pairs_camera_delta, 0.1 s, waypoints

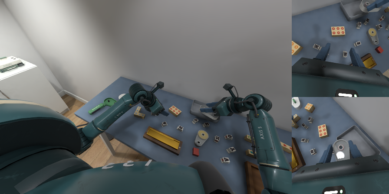R 325 57 588, -41 16 90, 80 -42 43, 51. L 92 64 577, 59 38 71, 39 64 -66, 62. Base. Camera 1399, 0 -72 -69

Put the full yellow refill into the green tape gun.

R: position x=-2 y=+0 z=+0 rotation rx=+0.3 ry=+0.1 rz=-0.2 grip=-9 | L: position x=+0 y=+0 z=+0 rotation rx=+0.2 ry=+0.5 rz=-0.5 | base forward=+0 left=-17 turn_left=-2.2
